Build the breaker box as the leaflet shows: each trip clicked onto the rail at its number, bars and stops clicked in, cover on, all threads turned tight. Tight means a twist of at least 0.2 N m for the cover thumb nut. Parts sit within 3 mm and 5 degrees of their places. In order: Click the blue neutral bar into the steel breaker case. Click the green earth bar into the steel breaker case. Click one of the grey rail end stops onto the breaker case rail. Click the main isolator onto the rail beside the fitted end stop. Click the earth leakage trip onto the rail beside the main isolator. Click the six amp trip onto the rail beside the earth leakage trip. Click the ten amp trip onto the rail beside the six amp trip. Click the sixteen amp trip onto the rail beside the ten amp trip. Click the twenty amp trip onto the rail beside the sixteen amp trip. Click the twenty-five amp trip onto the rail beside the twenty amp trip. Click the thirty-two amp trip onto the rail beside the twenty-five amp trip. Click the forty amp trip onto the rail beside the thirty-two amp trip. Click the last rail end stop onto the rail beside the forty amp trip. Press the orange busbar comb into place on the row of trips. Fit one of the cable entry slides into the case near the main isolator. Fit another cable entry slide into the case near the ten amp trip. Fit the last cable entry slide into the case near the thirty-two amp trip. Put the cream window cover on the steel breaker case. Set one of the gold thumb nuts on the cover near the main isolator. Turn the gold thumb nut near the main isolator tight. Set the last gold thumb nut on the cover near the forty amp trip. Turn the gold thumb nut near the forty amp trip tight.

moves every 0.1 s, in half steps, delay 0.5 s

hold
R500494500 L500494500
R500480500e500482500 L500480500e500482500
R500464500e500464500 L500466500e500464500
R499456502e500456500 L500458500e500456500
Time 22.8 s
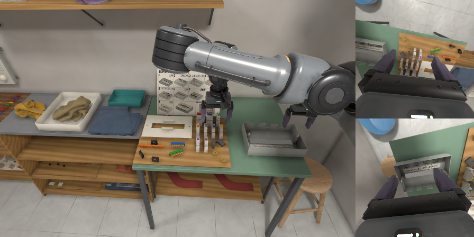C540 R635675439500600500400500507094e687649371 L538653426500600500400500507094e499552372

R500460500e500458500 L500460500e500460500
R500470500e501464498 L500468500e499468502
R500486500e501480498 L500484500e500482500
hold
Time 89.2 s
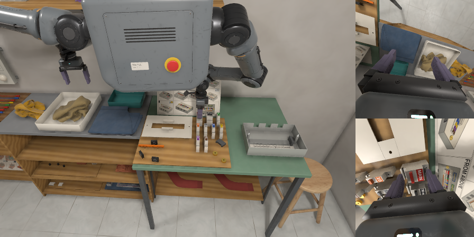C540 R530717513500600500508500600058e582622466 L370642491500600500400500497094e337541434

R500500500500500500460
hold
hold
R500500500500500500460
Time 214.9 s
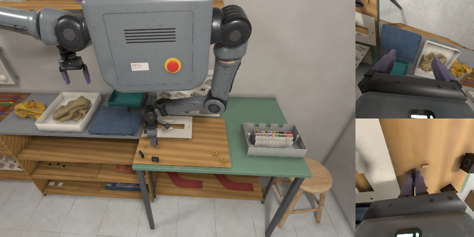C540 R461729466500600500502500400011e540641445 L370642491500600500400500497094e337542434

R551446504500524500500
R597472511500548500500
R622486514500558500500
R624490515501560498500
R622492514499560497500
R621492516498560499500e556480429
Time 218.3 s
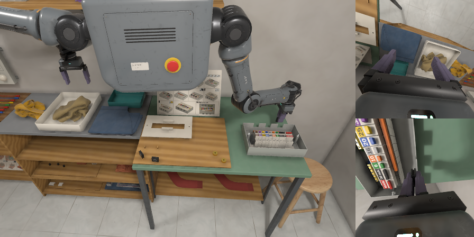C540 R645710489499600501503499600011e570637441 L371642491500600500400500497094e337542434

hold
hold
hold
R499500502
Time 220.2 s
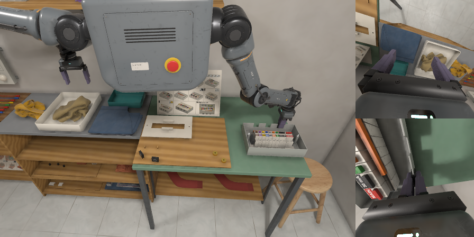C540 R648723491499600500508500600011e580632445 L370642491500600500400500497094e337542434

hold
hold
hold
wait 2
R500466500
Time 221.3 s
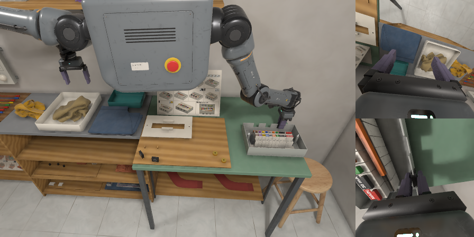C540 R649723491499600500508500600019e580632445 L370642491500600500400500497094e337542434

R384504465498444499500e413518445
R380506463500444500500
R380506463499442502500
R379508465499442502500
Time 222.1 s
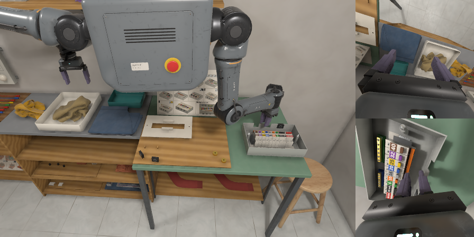C540 R616709481501600500456501590024e548643427 L370642491500600500400500497094e337542434

R384508465499442502500
R381506466501442503500
R380508467501444503500e602452411
R379508465501444503500
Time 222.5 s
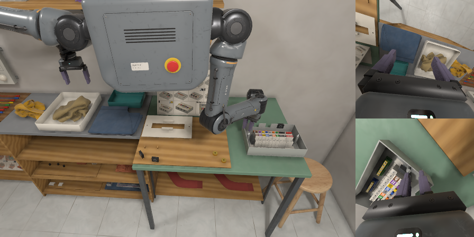C540 R590711473501600500422501563024e533640411 L370642491500600500400500497094e337542434

R378508464501444503500
R376508463501444503500
R378508462499442502500
R381508461499442502500
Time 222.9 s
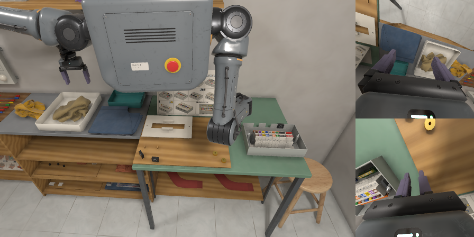C540 R565712466501600500403501524024e540632387 L370642491500600500400500497094e337542434

R381508461499444502500
R383508462500444500500
R385508463500444500500
R385508463500442500500
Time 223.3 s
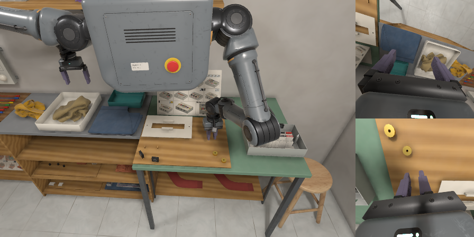C540 R538713458501600501402501482024e570623382 L370642491500600500400500497094e337542434

R382508464499442502500
R383508467499444502500
R384506465500444500500
R388506466500446500500
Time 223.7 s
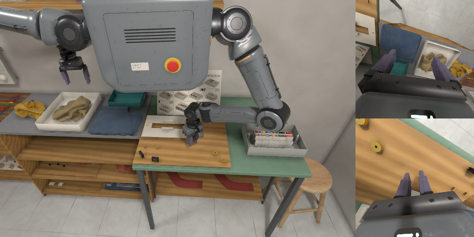C540 R512715450500600500418500443024e584628404 L370642491500600500400500497094e337542434

R409504472500456500500
R436502481498470499500
R469502492498484499500
hold
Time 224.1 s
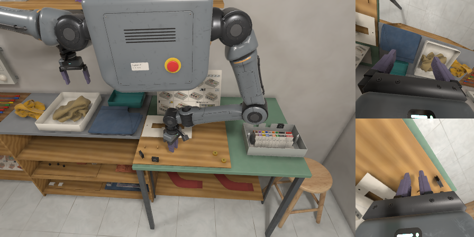C540 R487716442500600501449500414024e572637423 L370642491500600500400500497094e337542434

R503500499
hold
hold
hold
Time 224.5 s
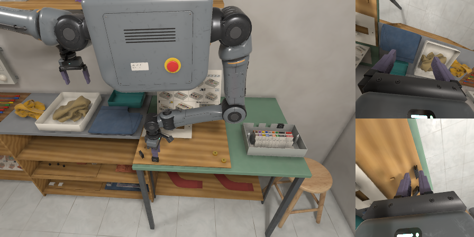C540 R467717436501600501480501402024e555642430 L370642491500600500400500497094e337542434

R499518502499502502500
R496534503
R496538503
R499536502
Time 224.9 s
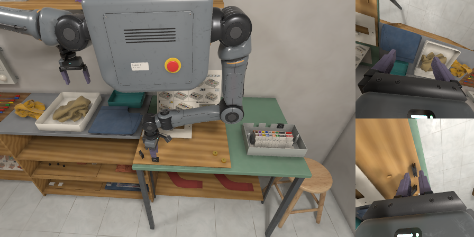C540 R466717435500600500482500402024e554642430 L370642491500600500400500497094e337542434

R502534501
R500528500
R497514501
R500504500
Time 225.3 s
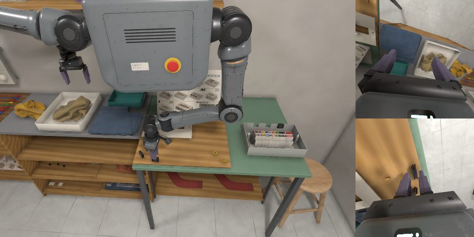C540 R465722436500600500481500402024e553642430 L370642491500600500400500497094e337542434

hold
R502500501500500500476
hold
R500500500
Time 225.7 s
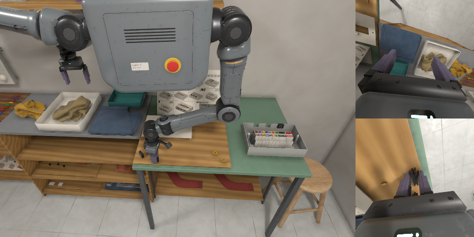C540 R465729436500600500481500402024e550642431 L370642491500600500400500497094e337542434

hold
hold
hold
hold
hold
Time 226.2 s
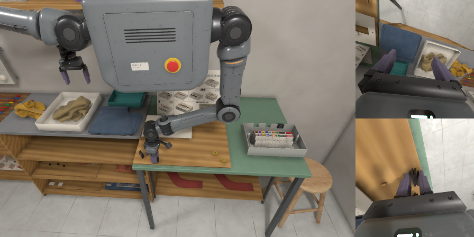C540 R466729436500600500481500402024e550642431 L370642491500600500400500497094e337542434

R507472503500504500500
R521446508500512500500
R561456520500532500500
R596480530500550500500
R616490535500558500500
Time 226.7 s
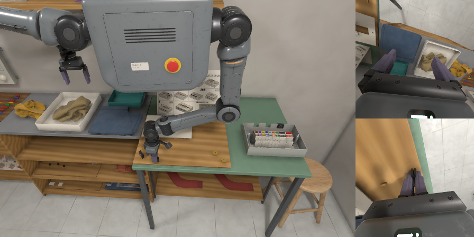C540 R465729436500600500481500402011e550642431 L370642491500600500400500497094e337542434

R615490537500560500500
R614488539500560500500
R614488539501560498500
R613490538501560498500e540462421
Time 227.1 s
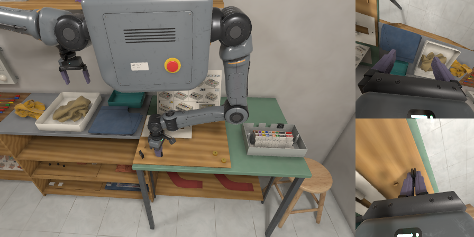C540 R474721439499600500465500406011e558641428 L370642491500600500400500497094e337542434

R612490540502560501500
R613488543502560501500
R613488538501560498500
R614490541499560497500
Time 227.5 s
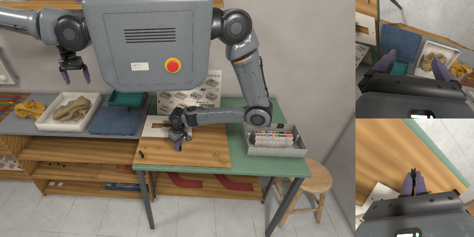C540 R499718447499600500427499431011e577634415 L370642491500600500400500497094e337542434

R615490542501558498500
R614488539500560500500
R616488540498560499500
R612490540498560499500
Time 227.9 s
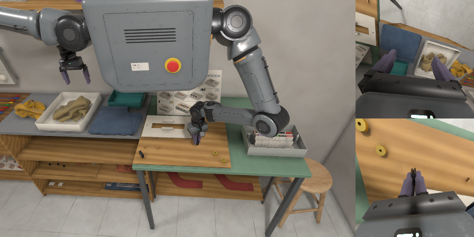C540 R524716456498600501404499471011e579626394 L370642491500600500400500497094e337542434

R614488541499560497500
R614488541499560497500
R611488542500560500500
R610488543500560500500
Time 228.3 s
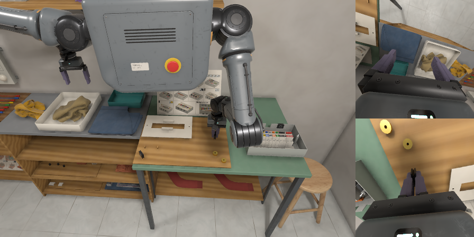C540 R550713464499600501401499516011e555627380 L371642491500600500400500497094e337542434

R609490545500560500500
R612492544500560500500
R612492544500558500500
R612494544500558500500
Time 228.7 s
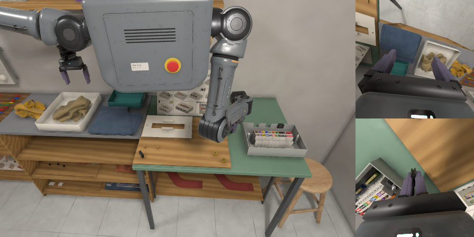C540 R575711472500600501418500558011e531636397 L370642491500600500400500497094e337542434

R614498545501560498500
R608502543501558498500
R598506540500552500500
R568518530500536500500
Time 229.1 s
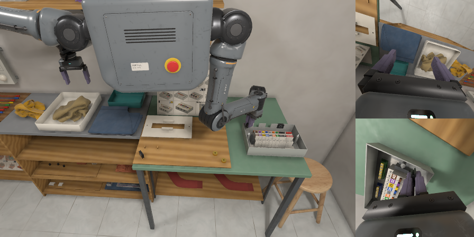C540 R600709480499600501452499588011e534642419 L370642491500600500400500497094e337542434

R536528517501520498500
R510524507
hold
hold
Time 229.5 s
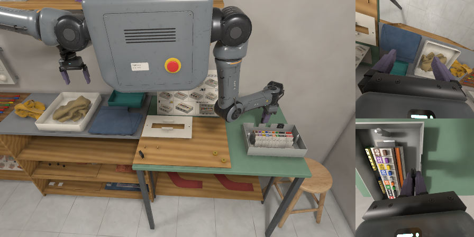C540 R624709489500600501495499600011e551642433 L370642491500600500400500497094e337542434

hold
R497510501497500501500
R497518501496500503500
R500520500
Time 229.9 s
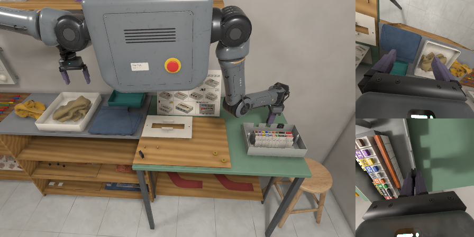C540 R631714492500600501508499600011e561640438 L370642491500600500400500497094e337542434

R500520500
R500524500
R500526500
R500524500
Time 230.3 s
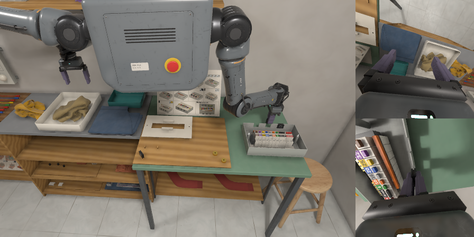C540 R631715492500600500508500600011e561640438 L370642491500600500400500497094e337542434

R500518500e512496497
R500510500
hold
hold
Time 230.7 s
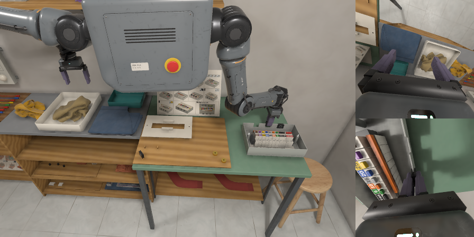C540 R631720492499600499508501600011e563640439 L370642491500600500400500497094e337542434

R500502500500500500510
R498502499500500500508
hold
hold
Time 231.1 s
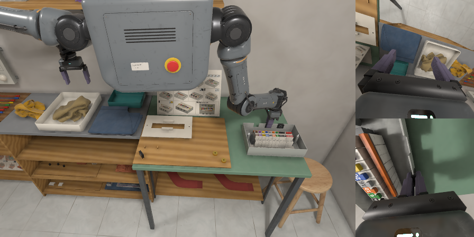C540 R631723492500600499508501600011e565639439 L370642491500600500400500497094e337542434

R502500501
hold
hold
hold
hold
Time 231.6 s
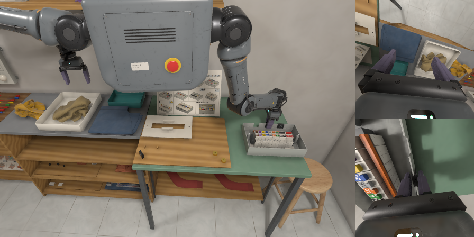C540 R631723492500600499508501600021e565639438 L370642491500600500400500497094e337542434

hold
R500466500
R494436499500498500505
R462434491500486500500
R423450481499474502500
R396476473499466502500
R386498470500460500500
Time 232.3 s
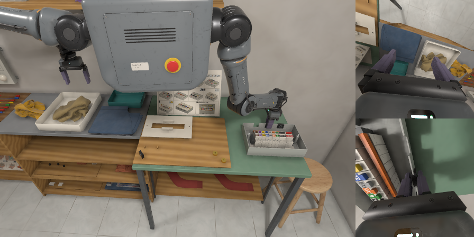C540 R631723492500600499508501600019e565639438 L370642491500600500400500497094e337542434

R380506467500458500500
R378508468499458502500
R380508469499458502500
R381508470500458500500
